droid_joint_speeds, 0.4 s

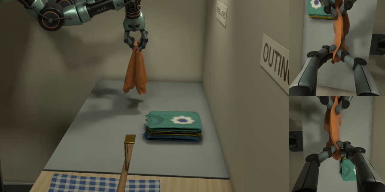R joints 43 -12 67 11 -102 10, 635 -54 299, 10 35 -93, 100 -1 10, 3, tips 0 -11 146, 12 7 148, -12 13 146. L joints 42 -12 68 11 -102 9, 634 54 301, 10 -36 -93, -99 1 -11, 3, tips 0 7 146, 12 -9 148, -12 -16 146. Torso joints 899. Base. Camera 661 -1646 628, 1 95 -33, 100 0 2

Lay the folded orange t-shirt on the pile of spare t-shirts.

[0.00, -0.01, -0.01, -0.01, 0.00, 0.00, 1.00, 0.000, 0.000, 0.000, 0.000, 0.000, 0.000, 0.000, 0.000, 0.000, 0.00, 0.01, 0.00, 0.01, 0.00, 0.00, 1.00, 0.000, 0.000, 0.000, 0.000, 0.000, 0.000, 0.000, 0.000, 0.000, 0.000, -0.034, -0.286, -0.057]
